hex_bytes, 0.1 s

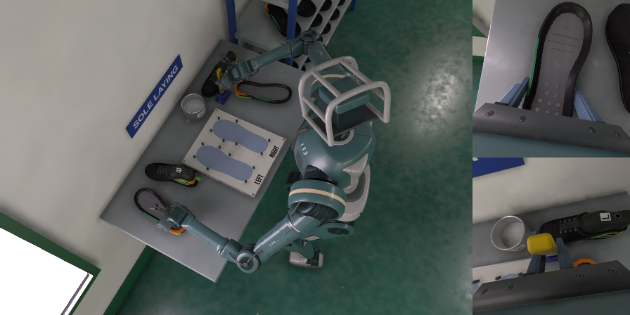R -168 1582 1123, -54 78 31, 46 -3 89, 21. L -389 1697 546, -42 86 28, 57 1 82, 81. Base. Camera 1715, -5 90 43, 100 6 0

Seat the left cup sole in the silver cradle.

7BA7FE85B800800800FFF800800800800800800982800800800
